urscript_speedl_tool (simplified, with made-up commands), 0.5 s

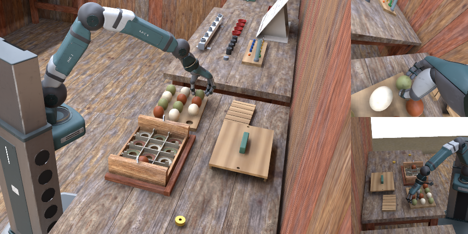R 153 804 1468, -3 100 -1, 97 3 23, 43, tips 15 18 124, 21 76 126, 4 76 126. Base. Camera 858, 3 54 84, 100 -6 0

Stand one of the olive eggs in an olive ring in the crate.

speedl(in_tool([0.000, 0.000, 0.001, 0.00, 0.00, 0.00]), a=5)
rq_move(166)
set_thumb([0.000, -0.002, 0.000])
set_index([0.000, -0.003, 0.000])
set_middle([0.000, -0.019, -0.001])
set_base([0.000, 0.000, 0.000])
